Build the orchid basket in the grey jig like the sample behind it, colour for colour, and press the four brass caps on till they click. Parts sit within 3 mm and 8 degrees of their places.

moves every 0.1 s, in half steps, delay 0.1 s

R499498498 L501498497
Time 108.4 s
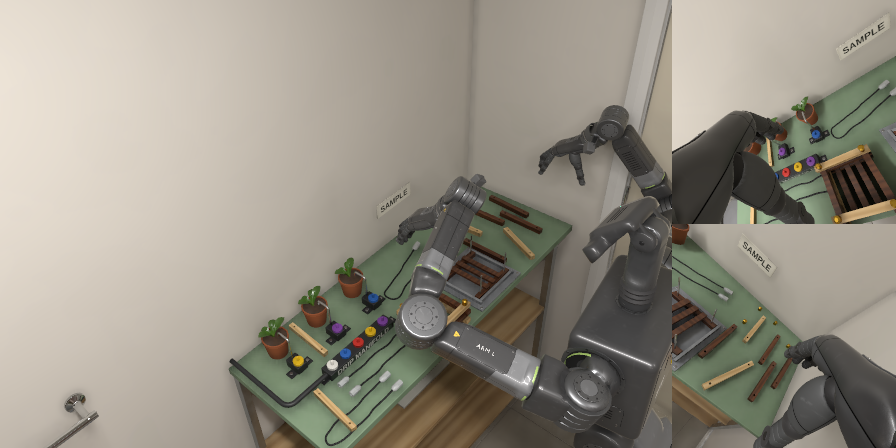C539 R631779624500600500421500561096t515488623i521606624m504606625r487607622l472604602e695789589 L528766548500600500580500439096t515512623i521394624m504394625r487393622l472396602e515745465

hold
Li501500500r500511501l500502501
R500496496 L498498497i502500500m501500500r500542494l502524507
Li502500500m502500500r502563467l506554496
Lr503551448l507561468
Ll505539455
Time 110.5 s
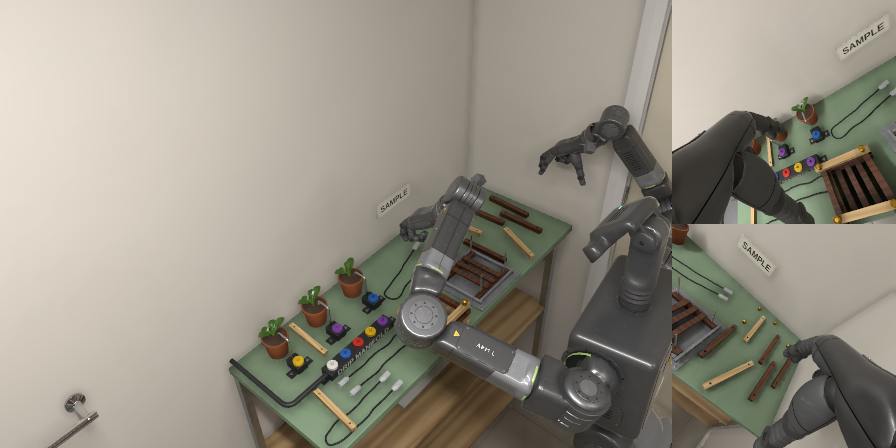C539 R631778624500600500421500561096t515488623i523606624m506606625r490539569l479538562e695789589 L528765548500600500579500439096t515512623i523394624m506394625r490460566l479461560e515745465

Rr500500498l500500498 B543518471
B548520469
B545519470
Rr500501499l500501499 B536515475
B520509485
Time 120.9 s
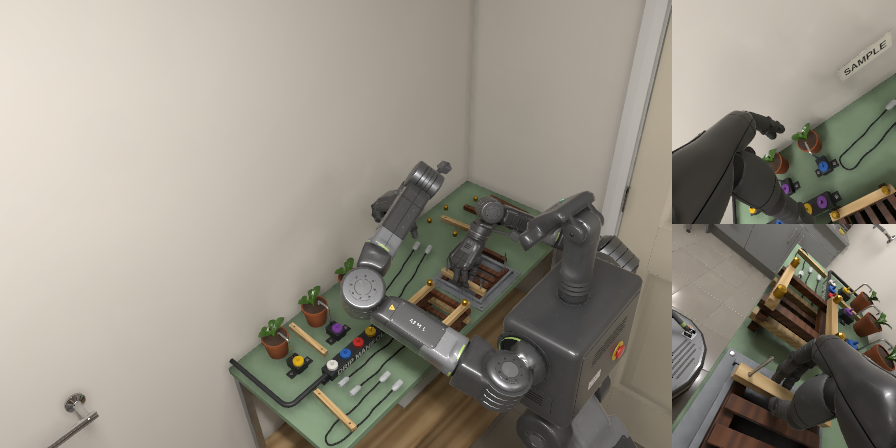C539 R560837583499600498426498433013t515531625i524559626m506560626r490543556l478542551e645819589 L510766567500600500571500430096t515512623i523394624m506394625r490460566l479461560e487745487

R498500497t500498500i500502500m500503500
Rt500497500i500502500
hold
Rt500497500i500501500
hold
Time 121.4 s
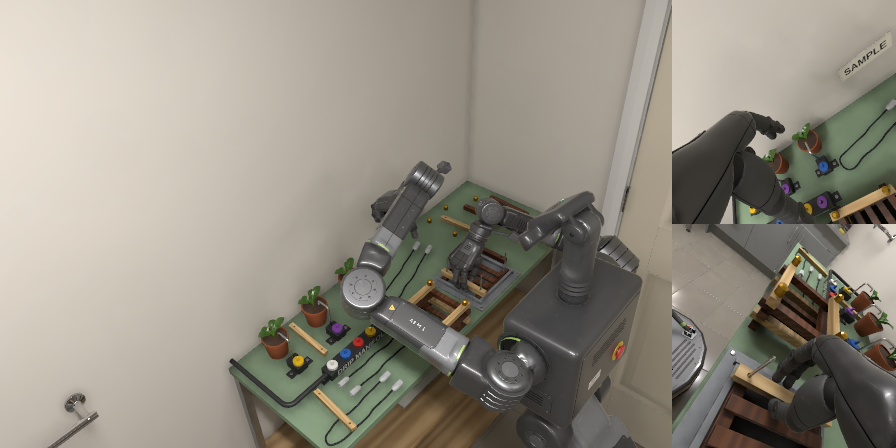C539 R560838583499600498426498433019t515528624i524562626m506563626r490543556l478542551e645819589 L510766567500600500571500430096t515512623i523394624m506394625r490460566l479461560e487745487

R501492497
R501482497
R501470497
R501462497t500502500i500502500m500501500r500498503l501498502
R501452497r500497504l501498505
R501438497r500498506l500499504
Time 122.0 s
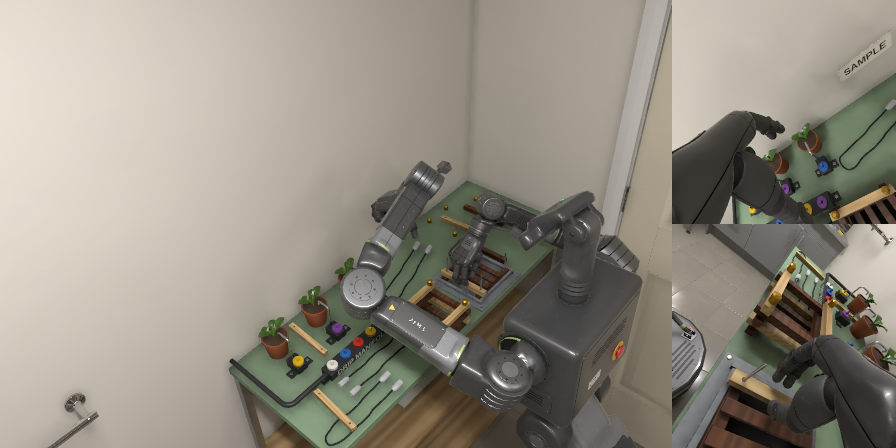C539 R560831583499600498426498433020t515528624i524563626m506564626r490541559l479540553e644816591 L510766567500600500571500430096t515512623i523394624m506394625r490460566l479461560e487745487

R501418497t500501500l500499503
R501398497t500501500r500499503l500500502
R498388497r500500502
R500388496r500500502l501500502e468436537
R500402496r500500502e477438532
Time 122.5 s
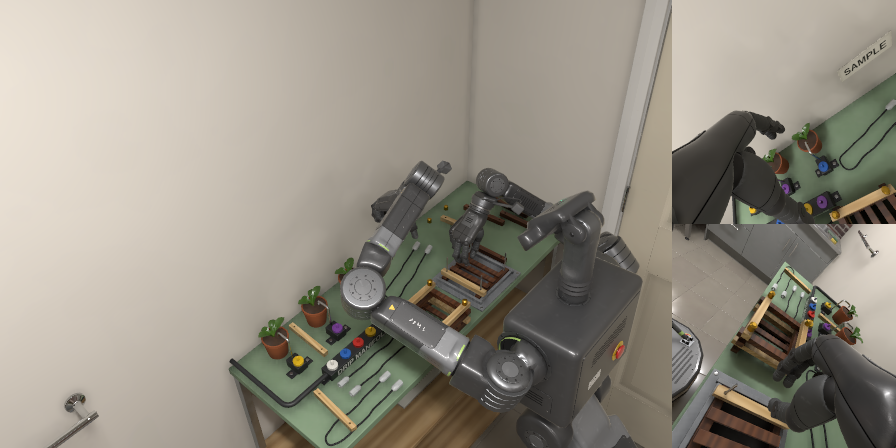C539 R560808583499600498426498433019t515530624i524564626m506564626r490540564l478539557e636806598 L510766567500600500571500430096t515512623i523394624m506394625r490460566l479461560e487745487

R501426497r500500502l500500502e486448524
R500456496l500500502e492466514
R501480497r500501501
hold
hold
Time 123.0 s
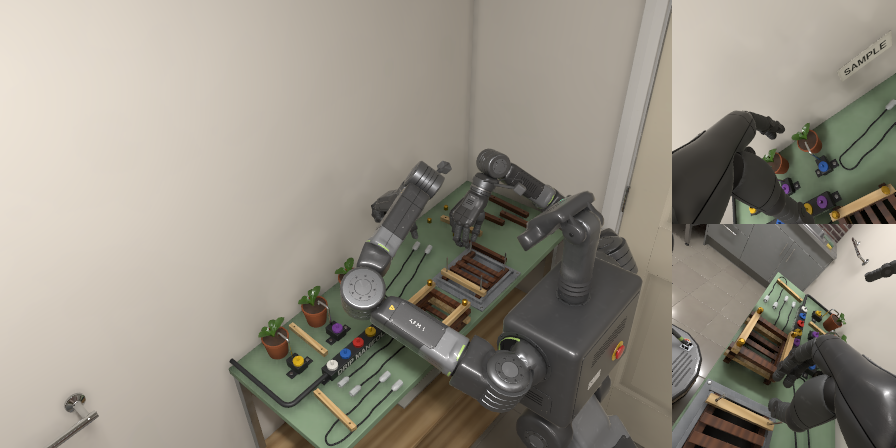C539 R560797583499600498426498433019t515530624i524564626m506564626r490540566l479539560e635798601 L510766567500600500571500430096t515512623i523394624m506394625r490460566l479461560e487745487

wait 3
R499498498501502497500
R497500499500508496500
R497502502497514490500
R495504507496522484500e498486505
R493504513494530478500e495478507
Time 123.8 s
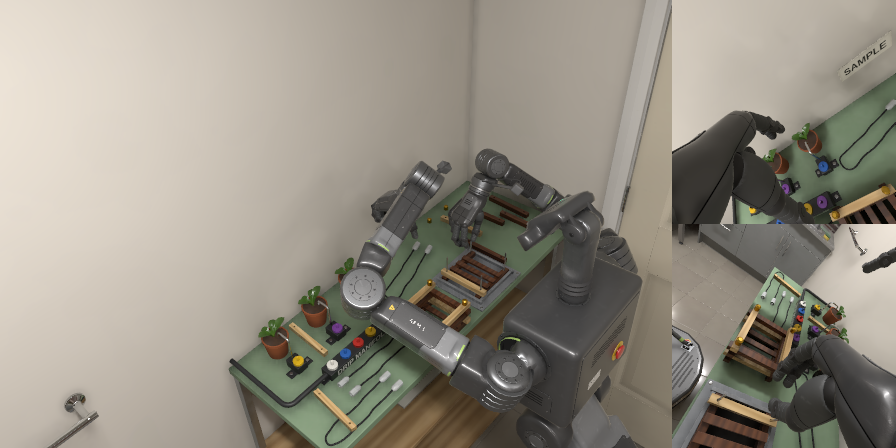C539 R560798583503600497421501438019t515530624i524564626m506564626r490540566l479539560e634798601 L510766567500600500571500430096t515512623i523394624m506394625r490460566l479461560e487745487

R494506517493540472500e496474509
R493508520494548469500e493472508
R491510526495556466500e496468509
R490510531494564464500e496464509
R491510537495572464500e496460509
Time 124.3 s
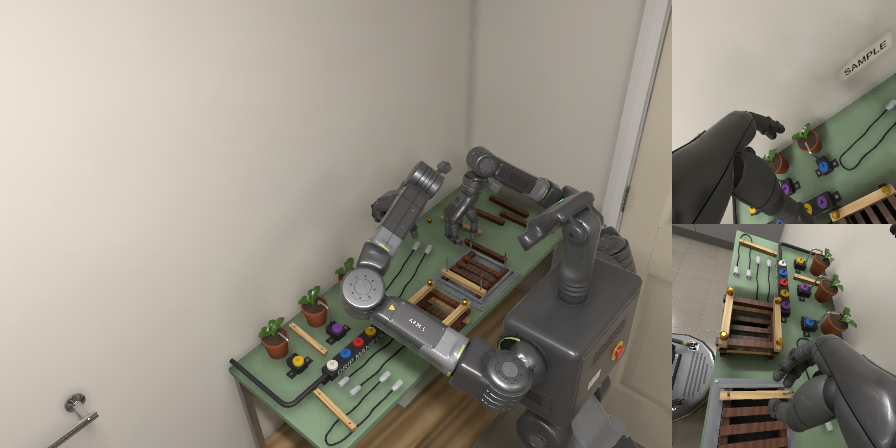C539 R558800589525596485406521472019t515530624i524564626m506564626r490540566l479539560e633791604 L510766567500600500571500430096t515512623i523394624m506394625r490460566l479461560e487745487

R492510543497580463500e496458509
R495510551502586462500e498454508
R497510559505592465500e499454507
R501508566508596470500i500500499e501454506
R505508573512600473500e505456504
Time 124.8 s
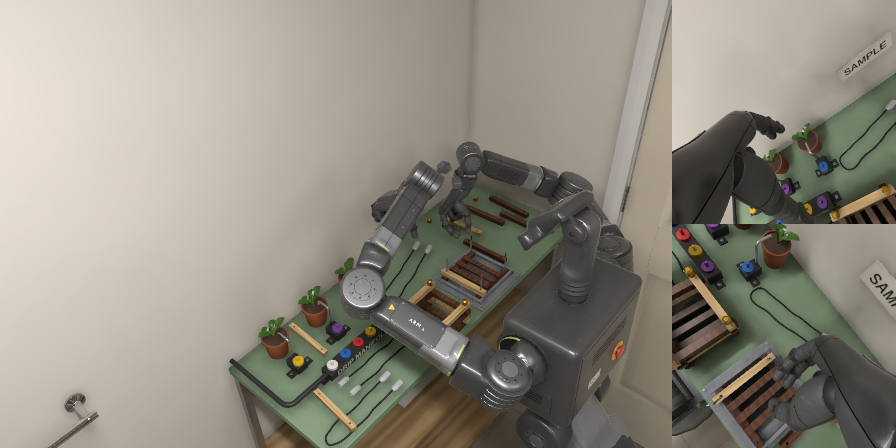C539 R557803601535586461421549537019t515530624i524564626m506564626r490540566l479539560e632781606 L510766567500600500571500430096t515512623i523394624m506394625r490460566l479461560e487745487

R511506581514600476500e502454503
R518500584518598479500e505452502
R526498586520598482500e507456501
R530494586524594486500e504460500
R536490583526590490500e506464499
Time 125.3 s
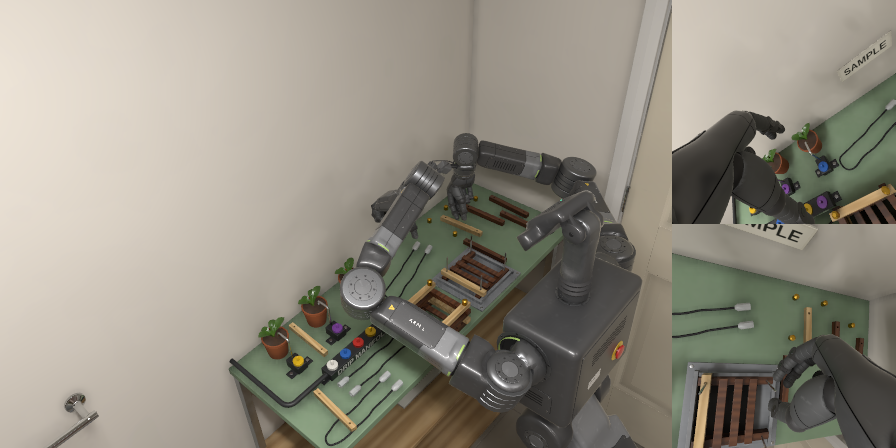C539 R561804622512587451486550586019t515530624i524564625m506564626r490540566l479539560e633769606 L510766567500600500571500430096t515512623i523394624m506394625r490460566l479461560e487745487

R538486580526582492500e508464498
R541484573525574495500e508468498
R542484566526566497500e508474498
R538482555524556498500e508478498 Le502496499
R534484543520546498500e505480497
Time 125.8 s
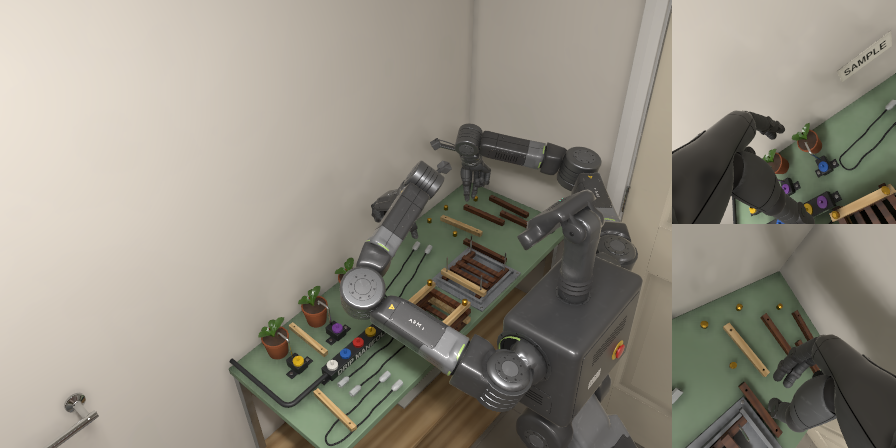C539 R571801643489596473550529582019t515530624i524564625m506564626r490540566l479539560e636760606 L510766567500600500571500430096t515512623i523394624m506394625r490460566l479461560e487744487

R528486533515534498500e503488498
R519486521511522499500e503492498
R509494508504512500500e503496498
R503496501
hold
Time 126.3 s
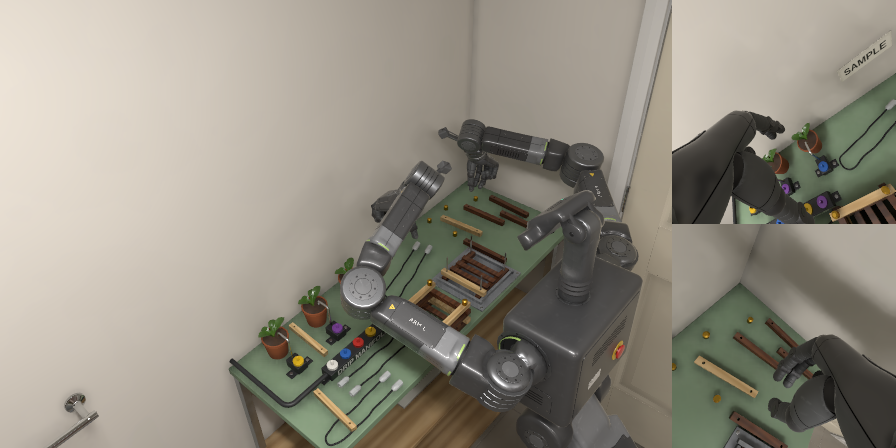C539 R575800649485597482564523573019t515530624i524564625m506564626r490540566l479539560e637758605 L510766567500600500571500430096t515512623i523394624m506394625r490460566l479461560e487744486

hold
hold
R491510508502500499500t500498500i500502500m500502499
R480524518t500495500i500505500m500504499
R467546528m500504500
R461564533501500502500
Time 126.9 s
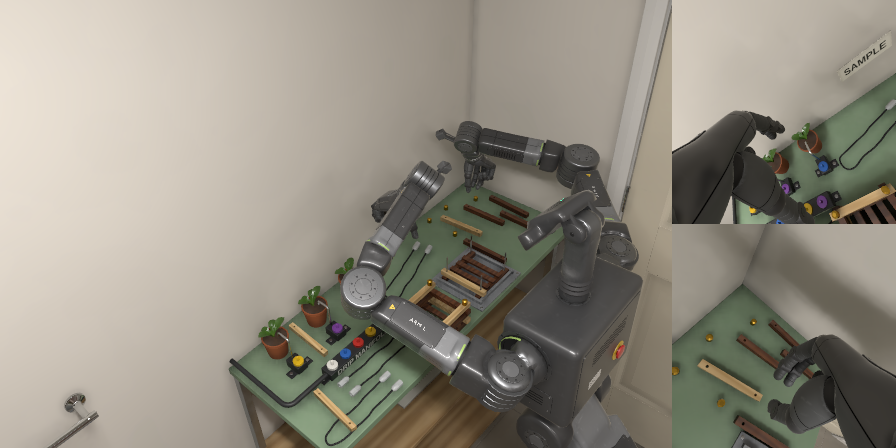C539 R572803652486597483564522573025t515527624i524567625m506567625r490540566l479539560e634759606 L510766567500600500571500430096t515512623i523394624m506394625r490460566l479461560e487744486

R462582535
R468590529503500501500
R479592519
R487584510e478536498
R495568503e484524500
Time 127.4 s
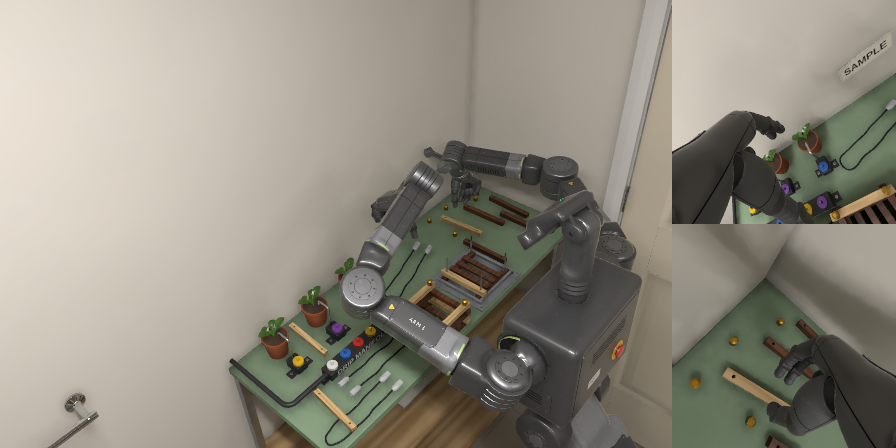C539 R564825659485598483564522574029t515525624i524569625m506569625r490540566l479539560e623768606 L510766567500600500571500430096t515512623i523394624m506394625r490460566l479461560e487744486

R499544498e493518499
R501520497
R501506497
hold
hold
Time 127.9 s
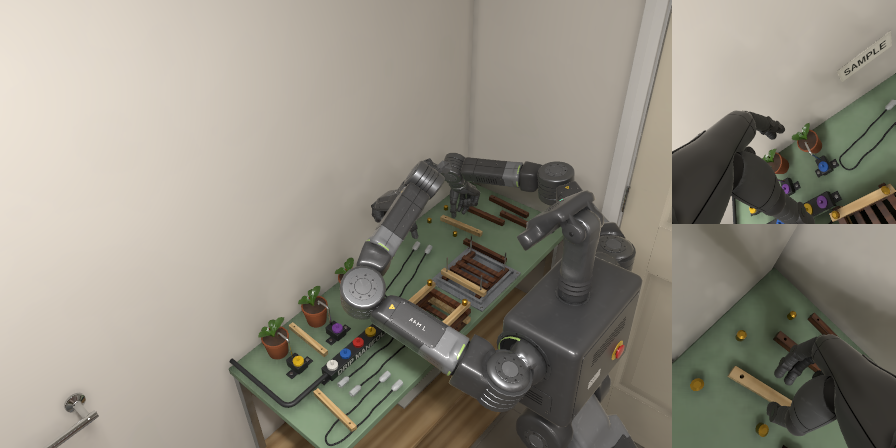C539 R564833660485598484564522574029t515525624i524569625m506569625r490540566l479539560e622772606 L510766567500600500571500430096t515512623i523394624m506394625r490460566l479461560e487744486

hold
R498506497
R494518494
R494530494
R498532497
R501530497500500500500
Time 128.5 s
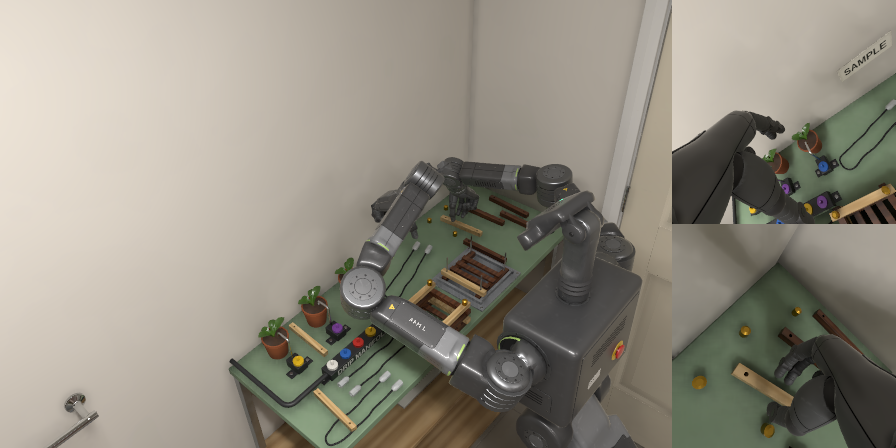C539 R563838659485598484564522574029t515525624i524569625m506569625r490540566l479539560e621774606 L510766567500600500571500430096t515512623i523394624m506394625r490460566l479461560e487744486

R501524497t500503500i500498500m500497500
R500514496t500505500i500496500m500495500
R501508497500500500500t500505500m500495500
R501502497t500504500i500496500m500495500
Rt500504500i500496500m500495500
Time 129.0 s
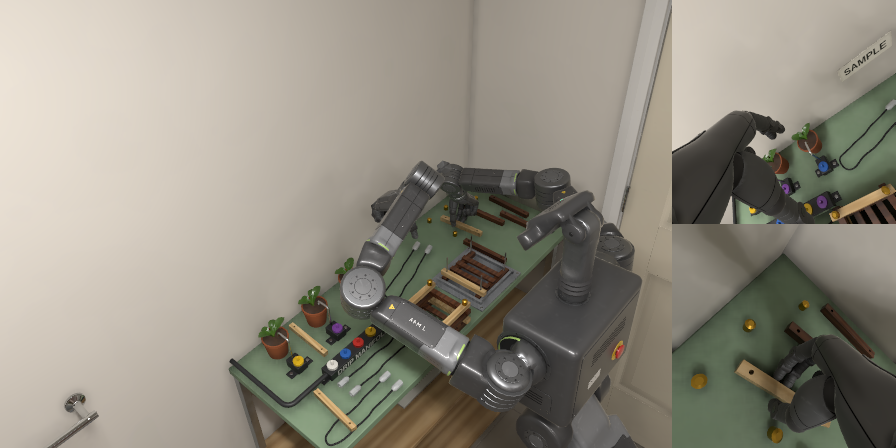C539 R563843659485597483564522573020t515529624i524565625m506564625r490540566l479539560e620776605 L510766567500600500571500430096t515512623i523394624m506394625r490460566l479461560e487744486

Ri500496500m500495500
Rt500501500i500496500m500497500
Rt500499500i500496500m500500499
Ri500496500
Rt500502499i499500500m500498499
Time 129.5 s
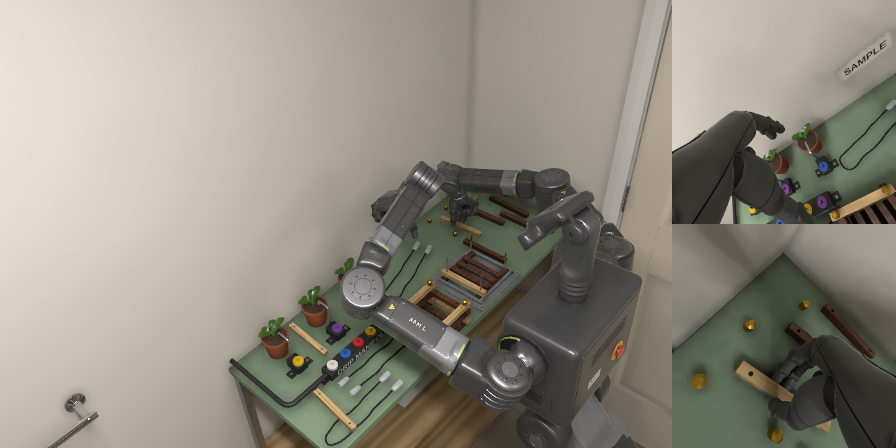C539 R563843659485597483564522573015t515529625i524559625m506560625r490540566l479539560e620777605 L510766567500600500571500430096t515512623i523394624m506394625r490460566l479461560e487744486

Rt500510498i499499499m500495499r500500499l500500499
R499494498t501515496i499496498m500493498r500500497l501500497
R499484498t501513497
R501468497t501510497r500500497
R504450482t501509498r500500497l501500497
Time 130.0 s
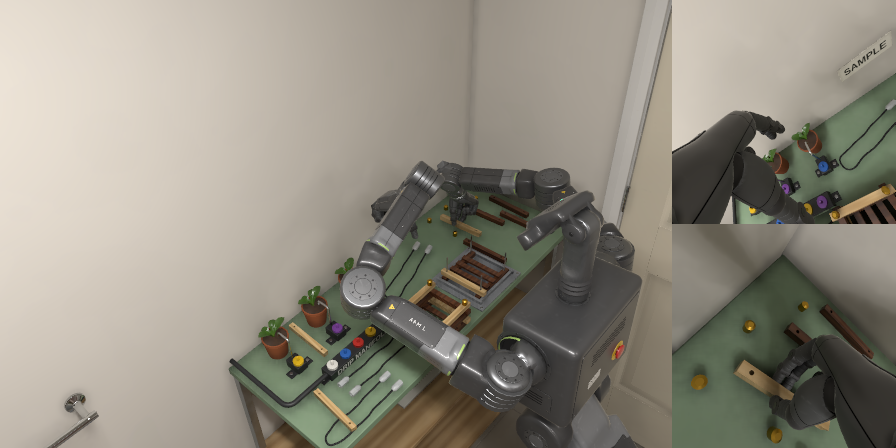C539 R563841659485597483564522573012t515533624i524560625m506560625r490540563l479539557e620776605 L510766567500600500571500430096t515512623i523394624m506394625r490460566l479461560e487744486

R511440455502500499500t501508498e538468506
R518438426502502496500i499496499r500500497e553466504
R525440406502502496500r500500497l500500498e559472503
R526444396502502496500t500508498l500500498e551476501
R528446390502502496500m500495498r500501497l500500498
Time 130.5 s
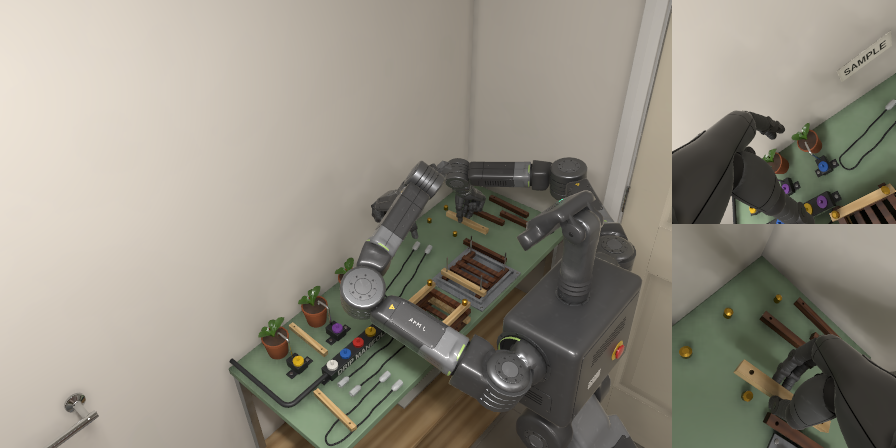C539 R568827642487598486565519573012t516532624i523560625m506559625r490540559l479540553e633768606 L510766567500600500571500430096t515512623i523394624m506394625r490460566l479461560e487744486

R529446389502502495500l500501498
R528446390502502495500e530470497
R527446393502502495500i500497499r499501499e520452495 Le500508504
R525450398502502496500e516434491
R520468417502502496500r500502499l500501499e507444492
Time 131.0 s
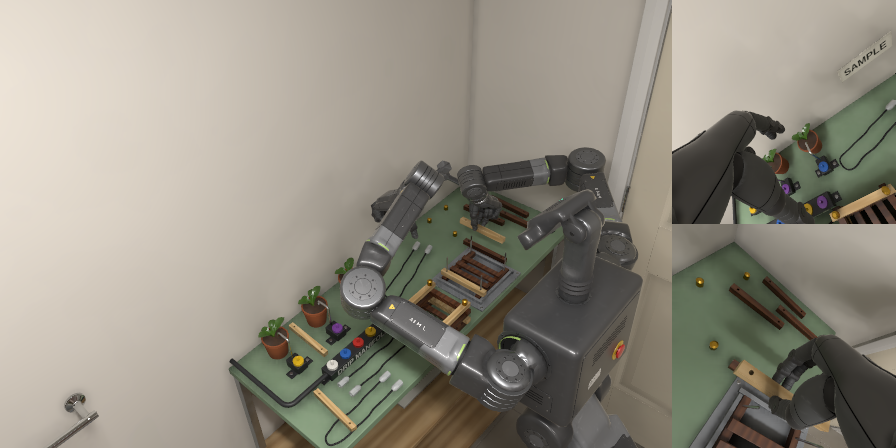C539 R574815619490599489567515573012t516532624i524560625m507559625r490541557l479540551e640762606 L510766567500600500571500430096t515512623i523394624m506394625r490460566l479461560e487744487

R513496449e501458493
R505514476e494482497
hold
R500502496
R501498497499500498500
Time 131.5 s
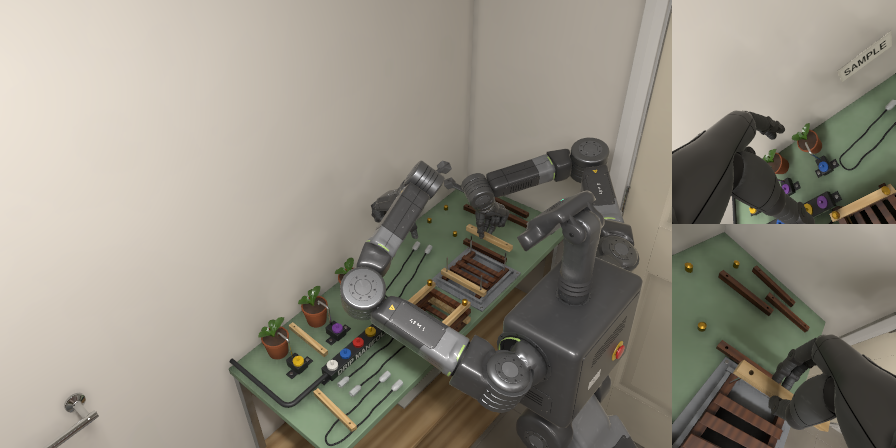C539 R576815611491599490568514572012t516532624i524560625m507559625r490543556l478541551e640754604 L510766568500600500571500430096t515512623i523394624m506394625r490460566l479461560e487745487

hold
hold
R498504497497500499500
R498512497
R499516498
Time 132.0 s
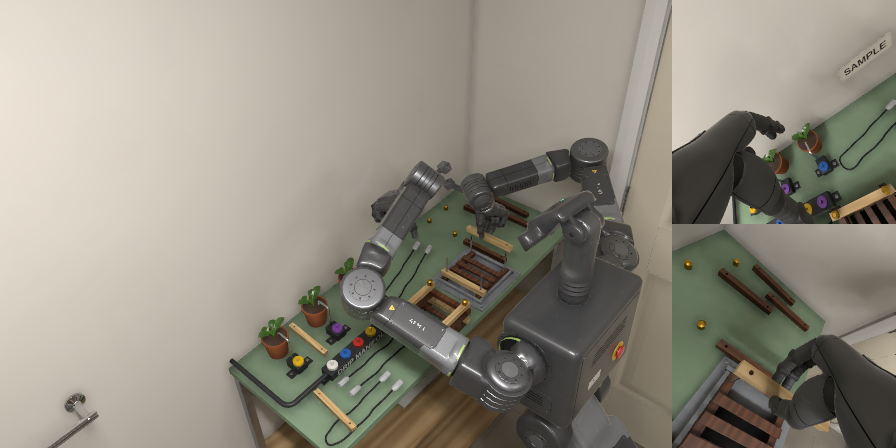C539 R576816610492599488568514572012t516532624i524560625m507559625r490543556l478541551e640754604 L510766567500600500571500430096t515512623i523394624m506394625r490460566l479461560e487745487

R499514498m499494497
R501512497
R500512496
R501512497
R499510498
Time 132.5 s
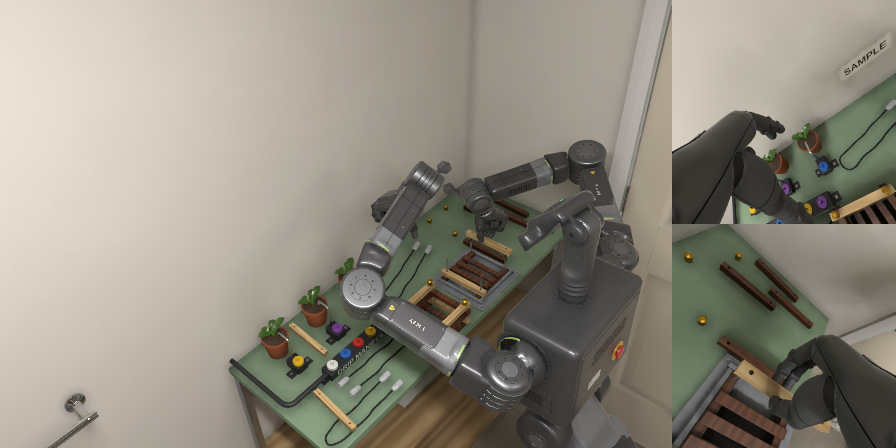C539 R576820610492599488568514572012t516532624i524560625m506559625r490543556l478541551e639756605 L510766567500600500571500430096t515512623i523394624m506394625r490460566l479461560e487745487

hold
hold
hold
R500506496
R500514496
R501526497
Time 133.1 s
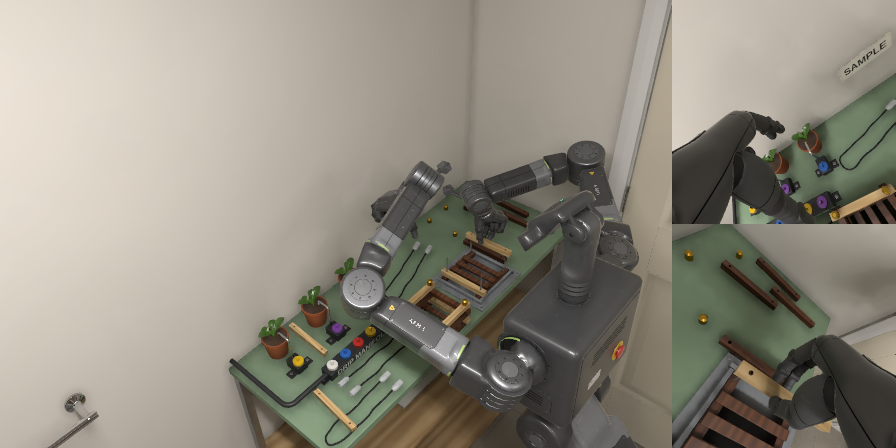C539 R576821611492599488568514572012t516532624i524560625m506559625r490543556l478541551e639757605 L510766567500600500571500430096t515512623i523394624m506394625r490460566l479461560e487745487

R501534497
R501540497
R501542497e489512501
R499540498
R499538498t499506498i500498499m500496498
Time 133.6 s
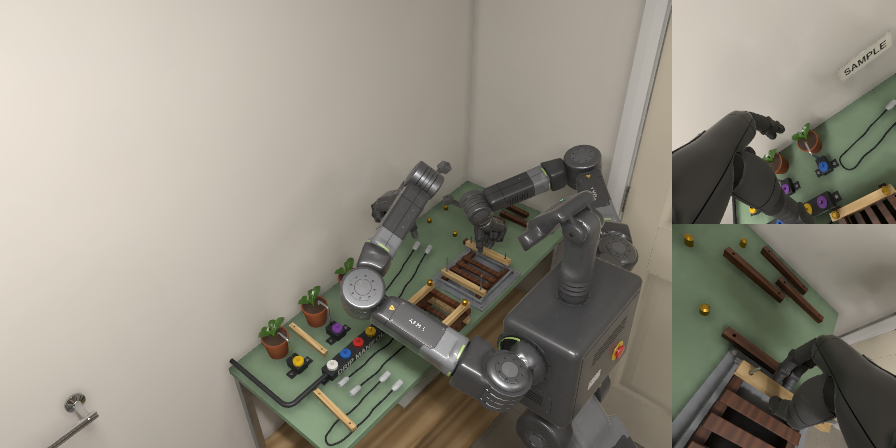C539 R576831611492599488568514572012t516532624i524560625m506559625r490543556l478541551e638760606 L510766567500600500571500430096t515512623i523394624m506394625r490460566l479461560e487745487

R501528497t500502500i500499500m500499500
R501518497t500499500i500501500m500501500
R501508497t500499500m500501500
Rt500498500i500502500m500502500
Rt500498500i500503500m500502500
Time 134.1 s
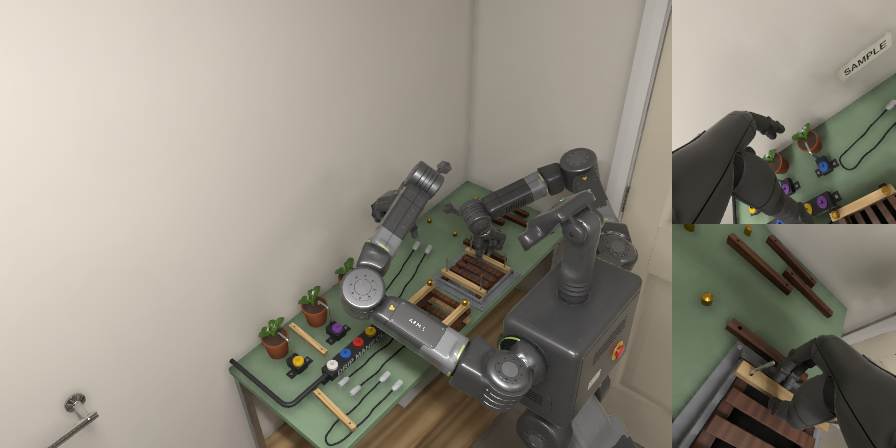C539 R576837611492599488568514572015t515530625i524561625m506560625r490543556l478541551e637763606 L510766567500600500571500430096t515512623i523394624m506394625r490460566l479461560e487745487

R499498498i500502500
Rt500500499m500502500r500498503l501498502
Rt500501500i500501500m500502500r500497503l500498505
R500498496r500499506
R500492496r500499504
